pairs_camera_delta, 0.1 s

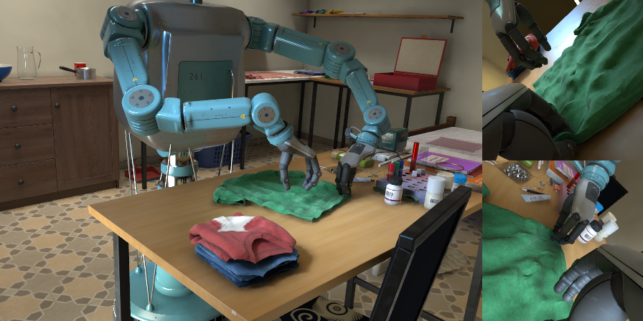R 142 61 1157, -4 96 28, 96 -4 29, 35, tips 15 22 124, 21 72 125, 4 72 125. L 291 83 1272, -9 97 23, 65 -11 75, 0, tips 16 -44 122, 21 -59 125, 4 -54 123. Base. Camera 440, 4 -96 -28

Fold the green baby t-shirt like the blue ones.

R: position x=-2 y=-15 z=+30 rotation rx=+0.0 ry=-1.0 rz=-0.3 grip=+4 thumb thumb_x=+0 thumb_y=-2 thumb_z=+0 index index_x=+0 index_y=+1 index_z=+0 middle middle_x=+0 middle_y=+3 middle_z=+0 | L: position x=+0 y=+0 z=+0 thumb thumb_x=+2 thumb_y=-22 thumb_z=-11 index index_x=-1 index_y=+20 index_z=-8 middle middle_x=+0 middle_y=+3 middle_z=-2
